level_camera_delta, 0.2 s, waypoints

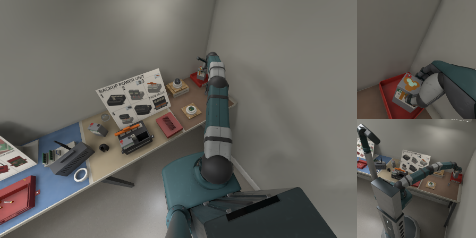R 212 628 916, -25 95 19, 48 -5 87, 41, tips 16 18 125, 21 74 126, 4 75 126. Base. Camera 1570, 0 84 55, 100 0 0

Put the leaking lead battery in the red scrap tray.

R500531499500500500486t504531491i499479493m500490496 B500500500
